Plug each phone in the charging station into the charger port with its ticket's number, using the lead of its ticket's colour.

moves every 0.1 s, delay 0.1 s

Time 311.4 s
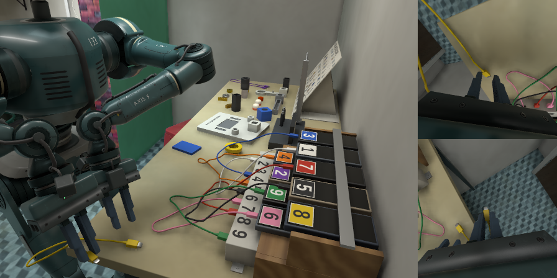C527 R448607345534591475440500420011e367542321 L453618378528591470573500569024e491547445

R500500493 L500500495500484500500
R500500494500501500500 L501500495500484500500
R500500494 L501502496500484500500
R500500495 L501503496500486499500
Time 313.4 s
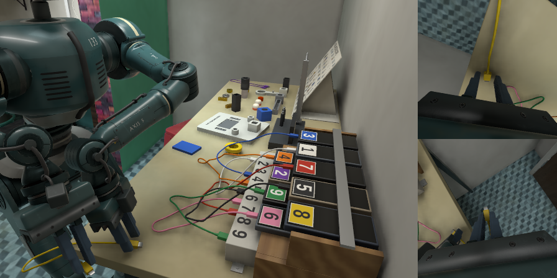C527 R447607340533590474438500422011e364543322 L457626372530595496513500599031e481556436

L500503500
hold
L500500500
L500500500500500500469
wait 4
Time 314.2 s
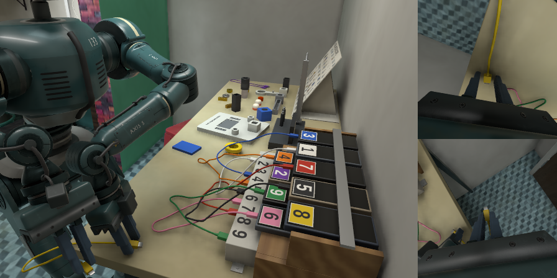C527 R447607340533590474438500422011e364543322 L457627372530595496514500599031e481557436

hold
hold
hold
hold
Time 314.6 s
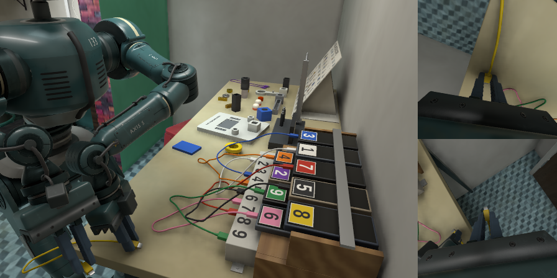C527 R447607340533590474438500422011e364543322 L457627372530595496514500599015e481557436

hold
R510494502500497500500 L501495501
R520488504500493501500 L502488502
R530484507500490501500 L508481505
R537483509500489500500e532487501 L515475509500501499500
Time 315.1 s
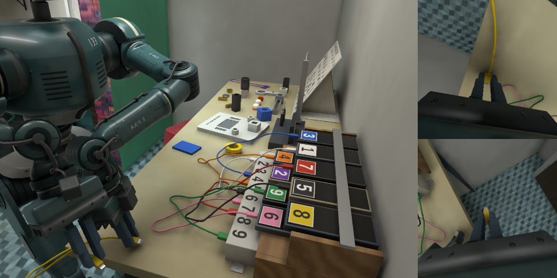C527 R453604341534591476443499418011e367541321 L458623373529595496514500599015e482556437

R542483510500489499500 L524472514500503498500
R543485511500490500500 L532472519499505497500
R543486512500491500500 L537471520499505496500
R543486513500492499500 L538471520499505496500e523476530
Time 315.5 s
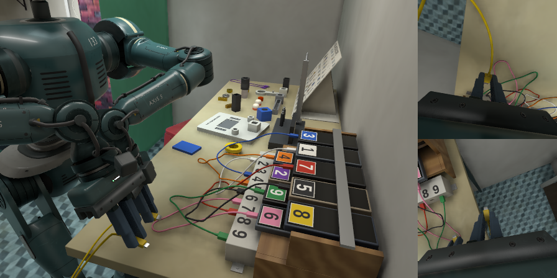C527 R469598345537591481456500410011e383536322 L468613378532595494518500598015e490549445

R542485512501493499500 L539473520500506496500
R541483512500494500500 L540475521500506496500
R538483511500496500500e533490514 L539481521499505496500
R534485509500497500500 L537486520499504497500
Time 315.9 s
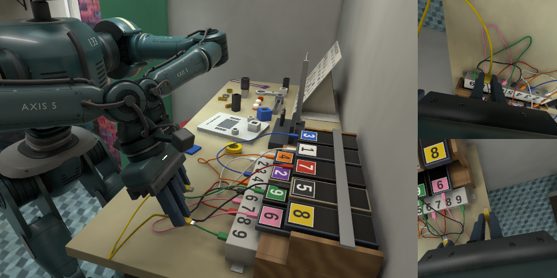C527 R490590351539591486466500406011e399534327 L487600388537592489527500596015e500540459

R526488506 L530492517500503497500
R519493504 L521496512500502498500
R510496503 L511499506
R503499501
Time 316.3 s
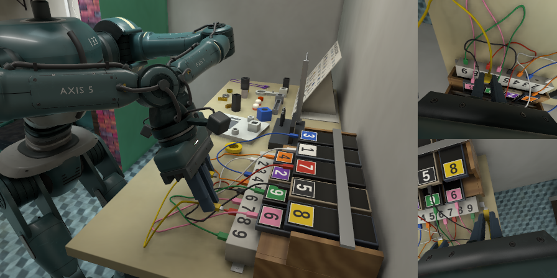C527 R500585353540591487468500405011e409531332 L499597395540591487531500595015e505537471

L500500500
hold
hold
hold
R502498500 L504508499
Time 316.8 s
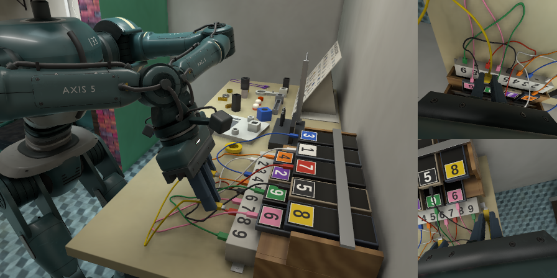C527 R501585353540591487468500405011e410531333 L499597395540591487531500595015e505537472

R505497500 L509516498500501499500
R508496500 L512524498
R508495501 L514528498499501500500e501513500
R509495501 L512526498e501511501
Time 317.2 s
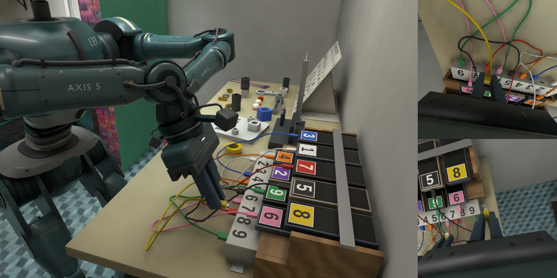C527 R503584353540591487468500405011e411531333 L503605394540591487532500595015e506541472

R511494501 L509521497e500509499
R513495502 L505517497e499509496
R514495503 L503514496
R515497503499500499500 L501513494
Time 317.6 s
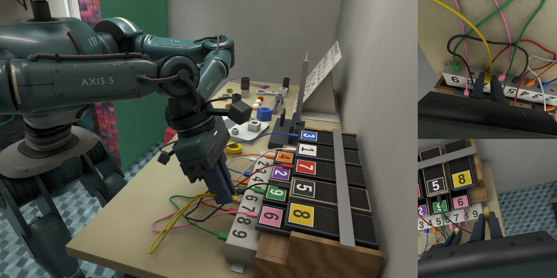C527 R508582354540591487468500405011e415531336 L506613393540591486532500595015e506545471

R515499503 L501510491
R513500503 L499506489
R512501504500501500500 L497503487
R510502504 L496501486
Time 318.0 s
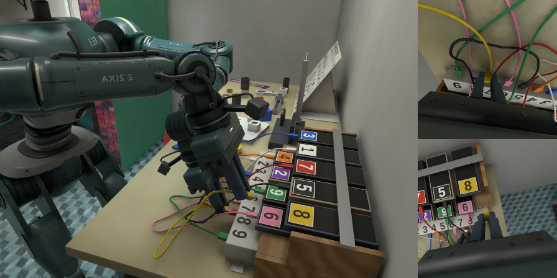C527 R514581355540590486468499405011e420531340 L506617389540591486533500595015e504548468

R509503504 L496502487
R507503503 L497504488
R506503503 L497506490
R505502501 L499506495
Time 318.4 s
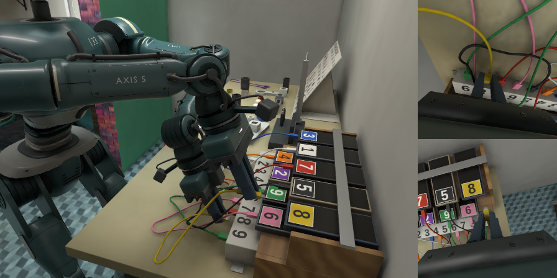C527 R518582357540590486467499405011e424532343 L505619383540591486532500595015e502550462

R504502501 L500505499
R502501501 L500503500
hold
hold
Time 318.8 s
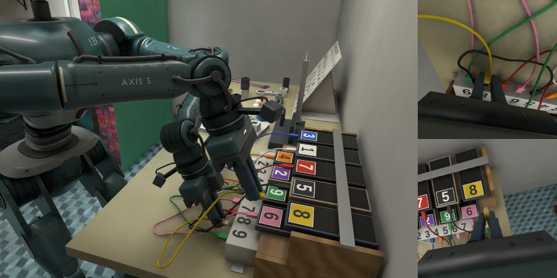C527 R519583357540590485467499405011e426532344 L504620382540591486533501595015e501551461

hold
hold
L503499500
L506499500
L507500499
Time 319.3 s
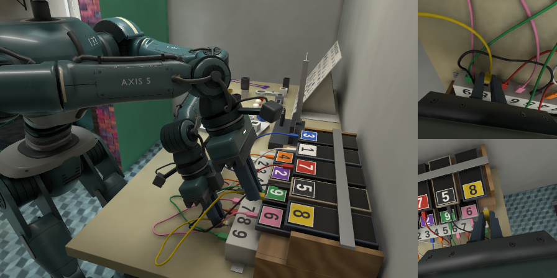C527 R519583357540590485467499405011e426532344 L505620382540591486533501595015e501551461

L506502499
L505502498
L506501498
L508500498
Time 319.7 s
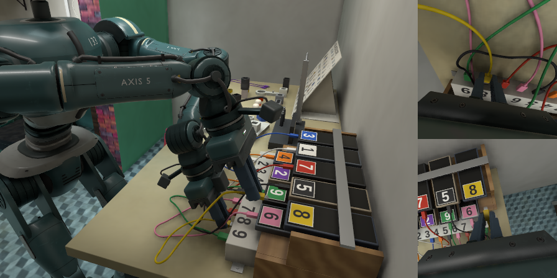C527 R519583357540590485467499405011e426532344 L507621382540591486533501595015e501552461

L510499497
L511499497500499499500
L512499496
hold
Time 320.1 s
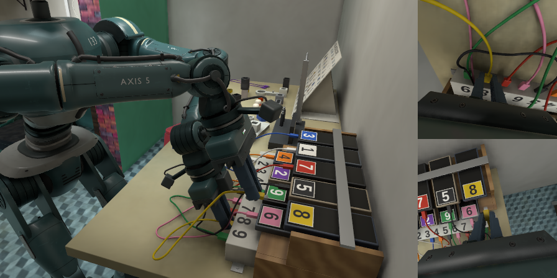C527 R519583357540590485467499405011e425532344 L509621381539591487532500595015e501552461

R501501500
hold
hold
L505499499e501496502
L501499500498500498513e501495500
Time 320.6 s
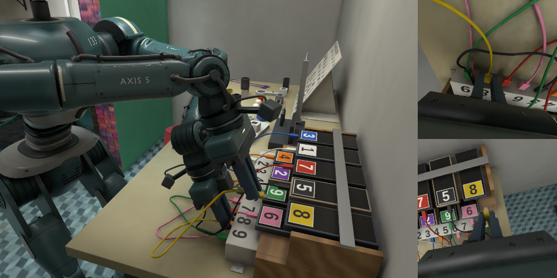C527 R519583358540590485467499405011e425532344 L509621381539591487532500595015e501552460

Re500497501 L500499500
hold
hold
hold
